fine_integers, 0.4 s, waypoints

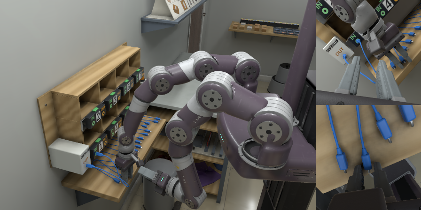R 496 -94 16, -1 -1 -100, -51 -86 1, 21. L 411 10 146, 84 -54 -8, -37 -45 -81, 30. Base. Camera 325 837 902, 4 -87 -48, -100 -7 3
49638,-9437,1568,30196,-8346,-97,2076,41074,1017,14551,-15394,14814,-19416,2976,0,0,0

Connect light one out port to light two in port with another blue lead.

49638,-9437,1168,30203,-8348,-41,2076,40961,985,14644,-15410,14732,-19401,2976,54,52,2
